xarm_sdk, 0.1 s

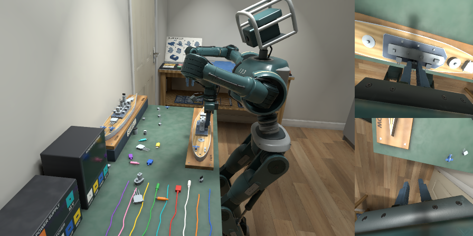R 378 -380 148, -1 0 -100, 91 41 -1, 25. L 257 34 80, 0 0 -100, 1 -100 0, 14. Base. Camera 298 1252 655, 9 -90 -42, -99 -11 3
right.set_servo_cartesian([378.4, -380.0, 148.1, -179.3, -0.1, 114.2])
right.set_gripper_position(190)
left.set_servo_cartesian([257.1, 33.9, 80.0, 179.7, -0.1, 0.5])
left.set_gripper_position(105)
base.move(0.0, 0.0, 0.0)

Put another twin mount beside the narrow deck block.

left.set_servo_cartesian([258.0, 34.1, 79.1, 179.7, -0.1, 0.2])
left.set_gripper_position(75)
base.move(0.0, 0.2, 0.0)
